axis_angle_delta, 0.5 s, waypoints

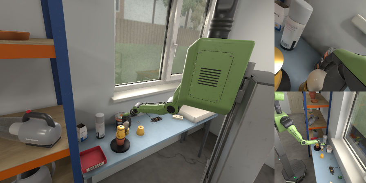R 552 -286 125, 0 -1 -100, 96 -29 0, 51, tips 15 13 124, 21 80 125, 4 79 125, -13 73 121. Base. Camera 55 555 812, 42 -83 -36, -88 -47 7

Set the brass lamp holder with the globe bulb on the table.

position: -0.1 0.0 -1.7; rotation: 0.45 -0.81 0.38 0.2; gripper: 3.6; thumb: 0.1 1.6 -0.2; index: 0.0 -1.0 -0.1; middle: 0.0 -0.6 -0.1; ring: 0.0 0.0 0.0
base: 0.0 0.0 0.0
